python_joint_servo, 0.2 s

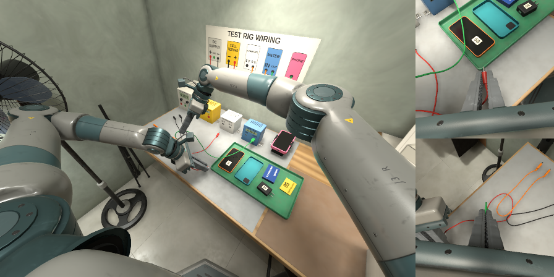R joints 95 -18 -99 51 -55 69 -47, 555 333 1009, -26 40 -88, 92 37 -11, 2. L joints 73 67 -95 139 -130 49 33, 483 198 901, 39 -45 -80, -76 -65 0, 11. Torso joints 715. Base. Head 23 44. Camera 132 36 1445, 66 28 -69, 39 -92 0
right.servo_j([1.665, -0.318, -1.728, 0.897, -0.957, 1.202, -0.824])
right.gripper.move(0.002)
left.servo_j([1.274, 1.173, -1.658, 2.432, -2.262, 0.863, 0.569])
left.gripper.move(0.011)
torso.move(0.715)
base.move(0.000, 0.000, 0.000)
head.move(0.398, 0.761)

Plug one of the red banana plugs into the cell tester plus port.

right.servo_j([1.659, -0.229, -1.740, 1.035, -0.995, 1.165, -0.871])
right.gripper.move(0.000)
left.servo_j([1.274, 1.171, -1.657, 2.432, -2.263, 0.865, 0.571])
left.gripper.move(0.000)
